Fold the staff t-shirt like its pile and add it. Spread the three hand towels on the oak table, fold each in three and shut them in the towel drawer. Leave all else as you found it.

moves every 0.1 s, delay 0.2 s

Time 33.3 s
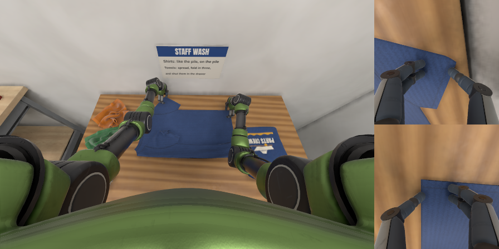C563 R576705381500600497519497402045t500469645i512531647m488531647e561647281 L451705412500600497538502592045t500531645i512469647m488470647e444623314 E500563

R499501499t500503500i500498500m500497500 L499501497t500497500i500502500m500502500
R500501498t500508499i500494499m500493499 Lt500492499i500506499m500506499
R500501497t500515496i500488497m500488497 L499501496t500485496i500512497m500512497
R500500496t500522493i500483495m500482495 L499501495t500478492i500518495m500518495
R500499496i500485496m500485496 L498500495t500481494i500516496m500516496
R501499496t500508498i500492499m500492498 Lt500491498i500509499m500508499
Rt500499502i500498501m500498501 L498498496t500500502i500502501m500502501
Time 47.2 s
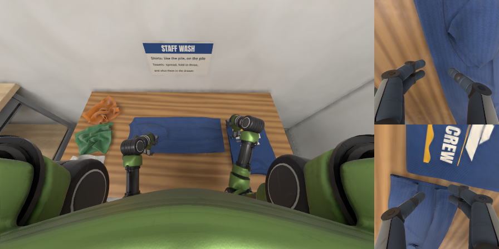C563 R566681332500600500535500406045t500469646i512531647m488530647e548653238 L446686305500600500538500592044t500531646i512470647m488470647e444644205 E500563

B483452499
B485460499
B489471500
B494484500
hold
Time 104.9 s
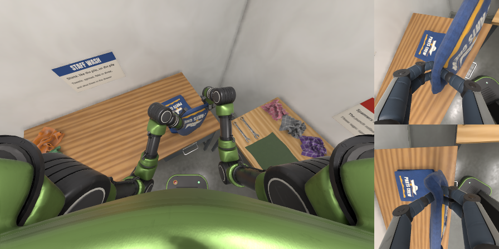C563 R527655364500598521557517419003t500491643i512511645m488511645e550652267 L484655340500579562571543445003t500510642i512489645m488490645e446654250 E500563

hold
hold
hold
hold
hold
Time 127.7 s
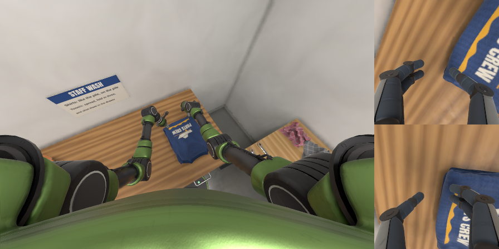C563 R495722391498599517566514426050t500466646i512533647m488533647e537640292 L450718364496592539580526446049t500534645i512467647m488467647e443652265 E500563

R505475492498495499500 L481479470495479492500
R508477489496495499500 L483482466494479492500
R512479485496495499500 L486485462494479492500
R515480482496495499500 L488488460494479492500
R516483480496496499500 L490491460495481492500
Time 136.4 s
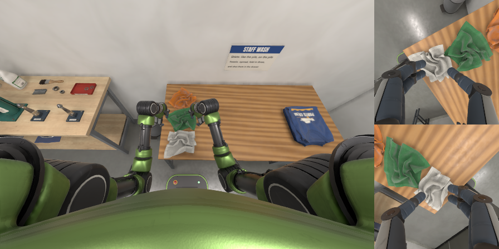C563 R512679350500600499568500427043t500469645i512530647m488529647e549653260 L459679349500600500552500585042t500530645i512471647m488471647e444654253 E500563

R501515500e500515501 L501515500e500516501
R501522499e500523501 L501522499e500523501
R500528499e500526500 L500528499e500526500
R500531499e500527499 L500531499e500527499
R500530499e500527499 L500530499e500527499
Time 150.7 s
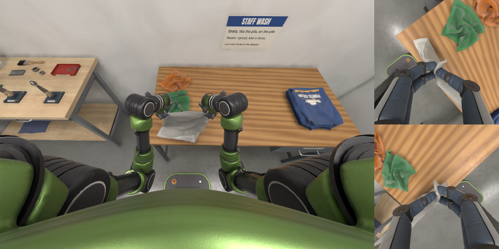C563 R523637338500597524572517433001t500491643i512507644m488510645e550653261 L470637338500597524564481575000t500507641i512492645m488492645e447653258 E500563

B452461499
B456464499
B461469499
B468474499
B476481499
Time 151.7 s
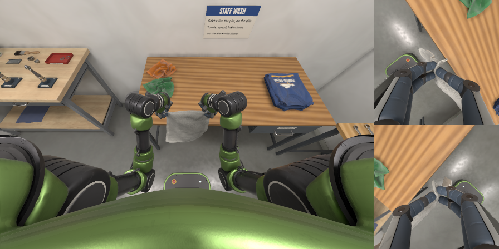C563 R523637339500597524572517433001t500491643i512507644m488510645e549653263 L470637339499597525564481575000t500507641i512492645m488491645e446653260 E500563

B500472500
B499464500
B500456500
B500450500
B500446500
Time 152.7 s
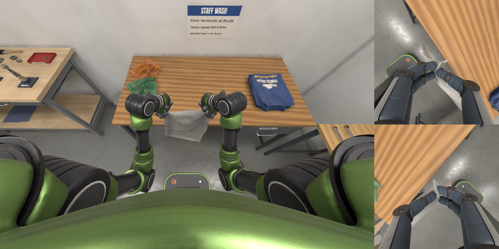C563 R523637339500597524573516433001t500491643i512507644m488510645e551653261 L470637338500597524564481575000t500507641i512492645m488491645e448653258 E500563

B500431500
B500433500
B500435500
B500438500
B500442500
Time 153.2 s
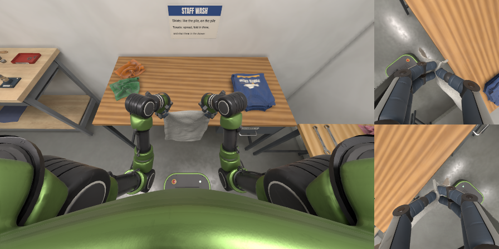C563 R523637339500597524572517433001t500491643i512507644m488510645e553653261 L470637338500597524564481575000t500507641i512492645m488491645e450653258 E500563

B500447500
B500452500
B500459500
B500466500
B500474500
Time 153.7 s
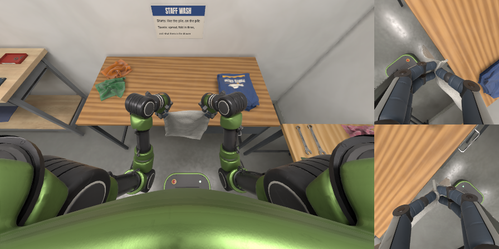C563 R523637339500597524572517433001t500491643i512507644m488510645e549653261 L470637338499597524564482575000t500507641i512492645m488491645e446653258 E500563

B500482500
B500490500
hold
hold
hold
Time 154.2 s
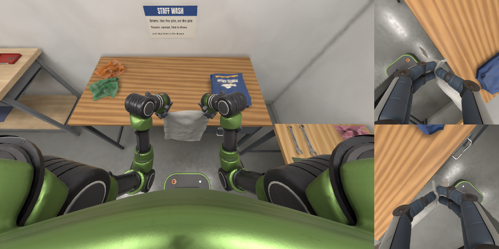C563 R522637339500597524572517433001t500491643i512507644m488510645e549653261 L469637338499597524564482575000t500507641i512492645m488491645e446653258 E500563

hold
hold
hold
hold
hold
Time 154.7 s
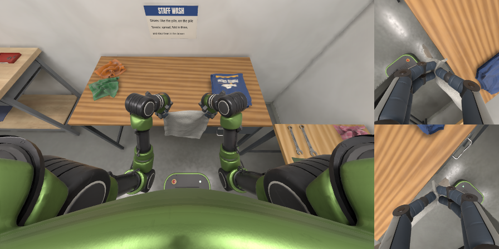C563 R523637339500597524572517433001t500491643i512507644m488510645e550653261 L470637338500597524564481575000t500507641i512492645m488491645e447653258 E500563

hold
hold
hold
hold
hold
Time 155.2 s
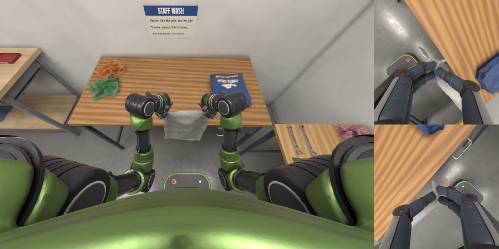C563 R523637339500597524572517433001t500491643i512507644m488510645e550653261 L470637338500597524564481575000t500507641i512492645m488491645e447653258 E500563

hold
hold
hold
hold
hold
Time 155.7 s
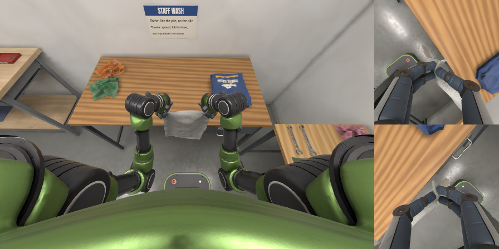C563 R523637339500597524572517433001t500491643i512507644m488510645e550653261 L470637338500597524564481575000t500507641i512492645m488491645e447653258 E500563

hold
hold
hold
hold
hold
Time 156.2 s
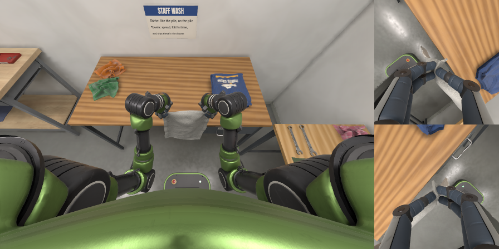C563 R523637339500597524572517433001t500491643i512507644m488510645e550653261 L470637338500597524564481575000t500507641i512492645m488491645e447653258 E500563

hold
hold
hold
hold
hold
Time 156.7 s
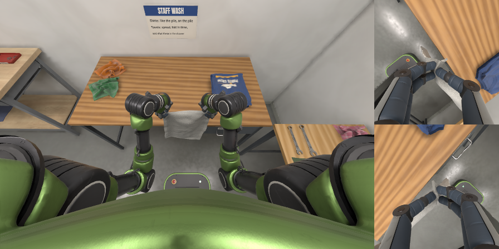C563 R523637339500597524572517433001t500491643i512507644m488510645e550653261 L470637338500597524564481575000t500507641i512492645m488491645e447653258 E500563

hold
hold
hold
hold
hold
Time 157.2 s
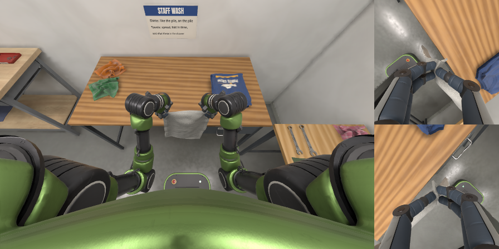C563 R523637339500597524572517433001t500491643i512507644m488510645e550653261 L470637338500597524564481575000t500507641i512492645m488491645e447653258 E500563

hold
hold
hold
hold
hold
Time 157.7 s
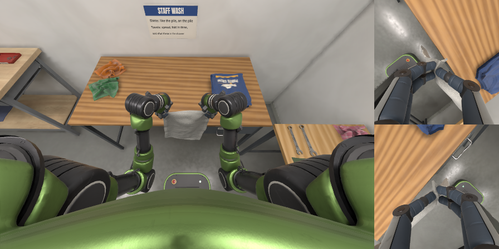C563 R523637339500597524572517433001t500491643i512507644m488510645e550653261 L470637338500597524564481575000t500507641i512492645m488491645e447653258 E500563

hold
hold
hold
hold
hold
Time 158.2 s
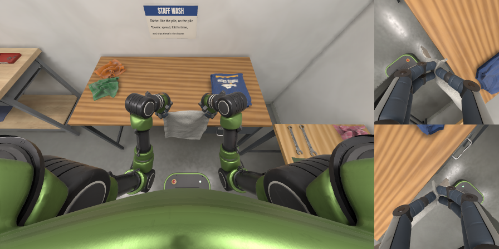C563 R523637339500597524572517433001t500491643i512507644m488510645e550653261 L470637338500597524564481575000t500507641i512492645m488491645e447653258 E500563

hold
R500505499 L500505499
R500512499499500500500 L500512499499500500500
R500520499498499500500 L500520499498499500500
R500526500497499500500 L499526500497499500500
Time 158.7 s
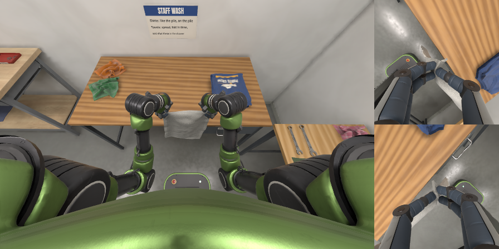C563 R523637339500597524572517433001t500491643i512507644m488510645e550653261 L470637338500597524564481575000t500507641i512492645m488491645e447653258 E500563

R499532502496499500500 L499532501496499500500
R499537503496499500500 L499537503495499500500
R499542505495499500500 L499542504495498500500
R499546506494498500500 L499545506494498500500
R500547508494498500500 L499546507494498499500
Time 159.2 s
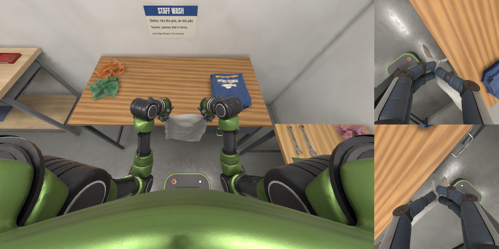C563 R523648340500598520573514433001t500491643i512507644m488510645e552654255 L470648339500598520563485576000t500507641i512492645m488491645e445654252 E500563

R500546509494498500500 L499546509494498499500
R500545513494498500500 L499546512494498499500
R500544517495497500500 L500545516495498500500
R500544524495497500500 L500544523495497500500
R500543530495496500500 L500543530495497500500
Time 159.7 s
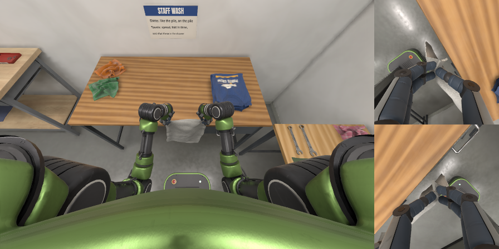C563 R523668343500599511575507434001t500491643i512507644m488510645e553654251 L470668343500599511561491579000t500507641i512492645m488491645e444654248 E500563

R500540536495496500500 L500539537495497500500
R500534540495496500500 L500534541495497500500
R500527542496496499500 L500527542496497500500
R500520542497496500500 L500520542
R500515543499496500500 L500515543499498500500
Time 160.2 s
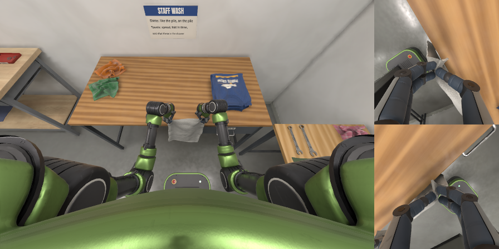C563 R522685356500600502579502438001t500491643i512507644m488510645e551653261 L469685355500600503557498582000t500506641i512492645m488492645e446653257 E500563

R500512544500496500500 L500512544500498500500
R500510546501496500500 L500510546500498500500
R500509547501496500500 L500509547501498500500
R500507546501496500500 L499507546501498500500
R501505543 L499505543501498500500
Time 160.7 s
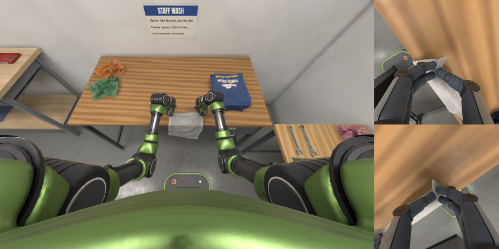C563 R522693374500600499582500443000t500491643i512507644m488510645e549648279 L469693373500600499555501584000t500506641i512492645m488492645e448649274 E500563

R500503539501497500500 L500502538
R500501533 L500501533
R500500527500498500500 L500500527501499500500
R500499521500498500500 L499499522
R500499513 L500499513
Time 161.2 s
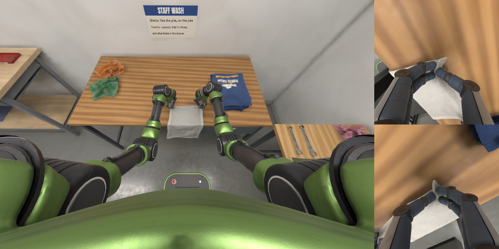C563 R522696392500600500585500447000t500491643i512507644m488510645e548639296 L469695391500600499553501585000t500506641i512492645m488492645e449642290 E500563

L500499506
hold
hold
hold
hold
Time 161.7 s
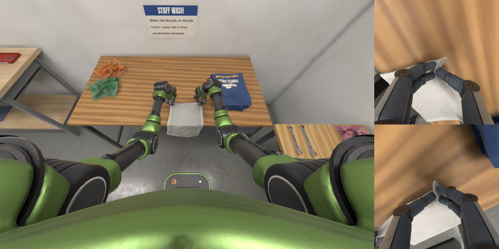C563 R522696397500600499585500448000t500491643i512507644m488510645e547635302 L469696397500600500552500585000t500506641i512492645m488492645e450639295 E500563

hold
R499499500 L499499499
hold
L499499499
hold
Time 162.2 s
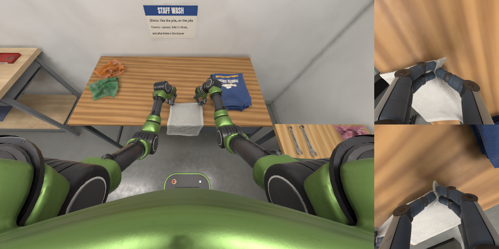C563 R522696398500600500585500448000t500491643i512507644m488510645e547635302 L469695397500600500552500585000t500506641i512492645m488492645e450639295 E500563

hold
hold
B502500500
B508500500
B516500500
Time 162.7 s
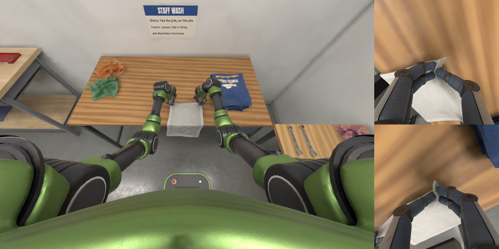C563 R521696398500600500585500448000t500491643i512507644m488510645e547635303 L469696397500600500552500585000t500506641i512492645m488492645e450639295 E500563

B524500500
B531500500
B537500500
B542500500
B546500500
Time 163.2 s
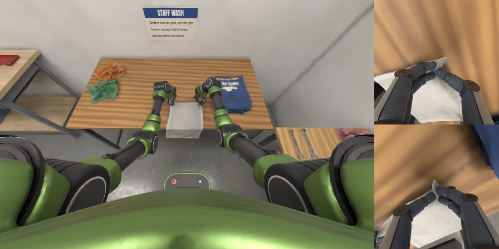C563 R521695399500600500585500448000t500491643i512507644m488510645e547634304 L469695398500600500552500585000t500506641i512492645m488492645e450638297 E500563

B549500500
B551500499
B552500499
B551500500
B549500500
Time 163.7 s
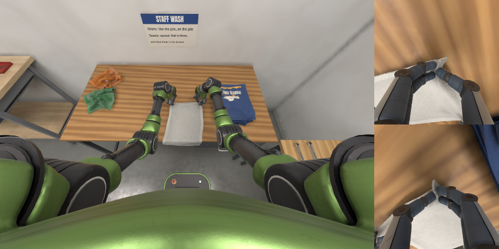C563 R522696398500600500585500448000t500491643i512507644m488510645e547635303 L469695397500600500552500585000t500506641i512492645m488492645e450639296 E500563

B546500500
B542500500
B537500500
B531500500
B523501500
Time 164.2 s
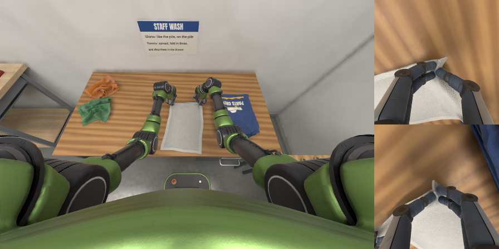C563 R522696397500600500585500448000t500491643i512507644m488510645e547635302 L469696396500600500552500585000t500506641i512492645m488492645e450639294 E500563

B516500500
B508500500
hold
L500498498500499500500
hold
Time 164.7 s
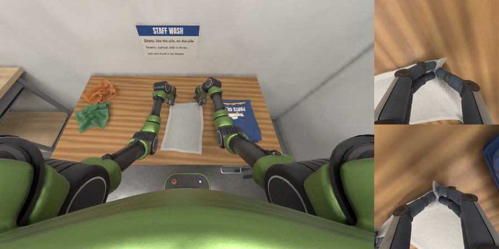C563 R522696397500600500585500448000t500491643i512507644m488510645e547635301 L469696396500600500552500585000t500506641i512492645m488492645e450639294 E500563

hold
hold
hold
hold
hold
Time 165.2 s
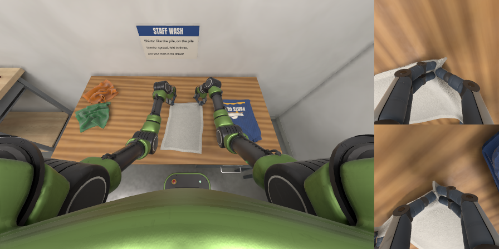C563 R521696398500600500585500448000t500491643i512507644m488510645e547635303 L469695397500600500552500586000t500506641i512492645m488492645e450639296 E500563

hold
R500501501500499500500 L500501499
R499504503500498500500 L499504500
R499508507500496499500 L499508501499499500500
R498510508500495499500 L498510502
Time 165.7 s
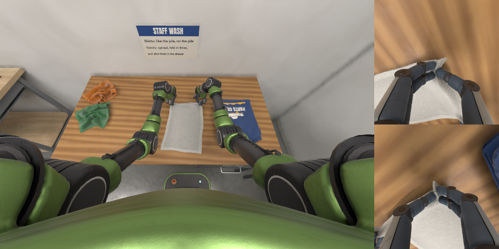C563 R521696398500600500586500448000t500491643i512507644m488510645e547635303 L469695397500600500552500586000t500506641i512492645m488492645e450639296 E500563

R498512509500494499500 L498512501499498501500
R497512510500494499500 L498512501
R497512510500494499500 L499513501
R498511509500494499500 L499512502500499500500
R498510507500495499500 L499510501499498500500
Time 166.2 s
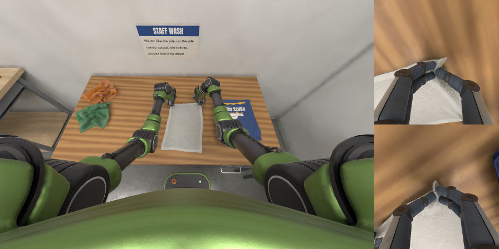C563 R521700401501600499589499454000t500491643i512507644m488510645e546629309 L468700398499600499550502586000t500506641i512492645m488492645e450638297 E500563

R499507506500496499500t500517491i500487494 L498508501t500485493i500514494m500514494
R499504503t500516492i500488495m500486494 L499505500t500487494i500513495m500512495
Rt500515493i500489495m500487494 Li500512495
Rt500511495i500492497m500490496 Lt500492496i500508496m500508496
Rt500501500i500501500m500499499 Lt500502501i500499500m500499500
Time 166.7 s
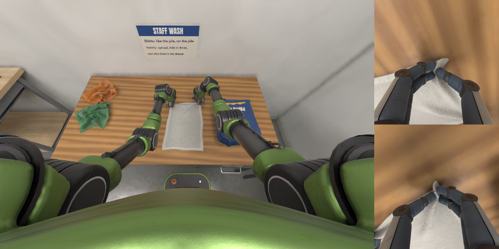C563 R520704405503600499592497460000t500491643i512508645m488510645e545621316 L467704399499600498549503587000t500506642i512492645m488491645e450636299 E500563

R501499498t500493502i500507501m500505501 Lt500509503i500494501m500494501
R502499497t500491502i500509501m500507501 L501500501t500512504i500492501m500492501
R503499497t500489502i500509501m500508501 Lt500513503i500491501m500490501
R504498497t500493501 L502499502t500509502i500494501
R504499496i500504501m500505501 L502499502t500508501i500495501
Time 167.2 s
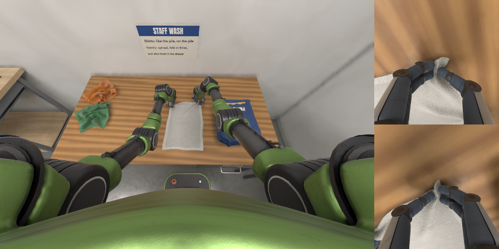C563 R520705405503600499592497461011t500486644i512513646m488514646e545621317 L468705399499600498549503587010t500514644i512487646m488487646e450636299 E500563

R504499496t500495500i500505500m500505500 L502499502t500507500i500495500m500496500
R504499496 L502499502t500507500
R504499497t500495500i500504500m500505500 L502499502t500506500i500496500m500496500
R504499497t500495500i500504500m500505500 L502499502t500506500i500496500m500496500
R503499497t500494500i500505500m500505500 L502499502t500507499i500495500m500494500
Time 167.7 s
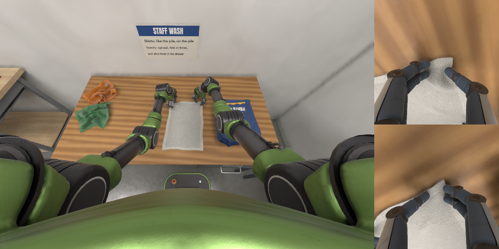C563 R521705405503600499592497461028t500477645i512522646m488521646e546623315 L468705400499600498549503587030t500526646i512478647m488478646e450635301 E500563

R503499497t500494500m500505500 L502499503m500496500
R503497497t500495500i500503500m500505500 L502498502t500503500i500497500
R503489497 L501488501t500502500i500501500m500501500
R502477497t500499500m500501500 L500477500t500495499i500505499m500505499
R501463497501504501500t500502500i500498500m500497500 L498463498501502500500t500488498i500510498m500509498
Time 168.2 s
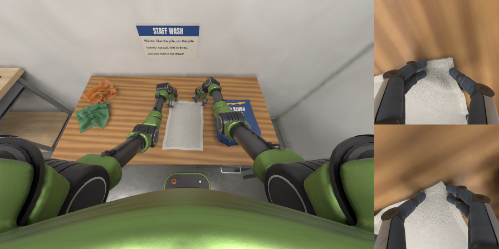C563 R523705404503600499592497460041t500469645i512527646m488528646e547624314 L469704402499600498549503587044t500533645i512473647m488473646e451634302 E500563

R500454495501509501500t500508499i500494499m500493499 L495453496501504500500t500483496i500512497m500512497
R500449492501513501500t500502500i500501500m500499500 L489448494501505499500t500501501i500499501m500499501
R500448489500516501500 L483448492501505499500t500506502i500491502m500491502
R501454488500515502500t500498501m500503501 L480455490501505499500
R501462488500513502500 L481464490501505500500t500503501
